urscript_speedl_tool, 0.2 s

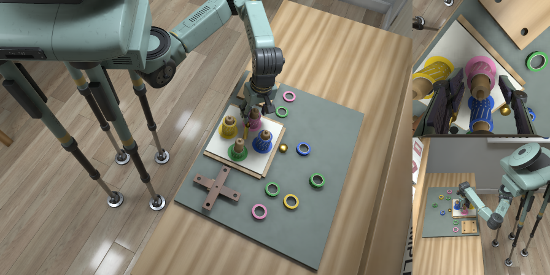R 157 863 561, 0 100 0, 95 0 31, 58. Base. Camera 1819, 0 88 48, 100 0 0

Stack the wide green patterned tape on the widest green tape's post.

speedl(in_tool([-0.002, 0.005, -0.170, 0.00, 0.00, 0.00]), a=5)
rq_move(131)
set_base([0.000, 0.000, 0.00])
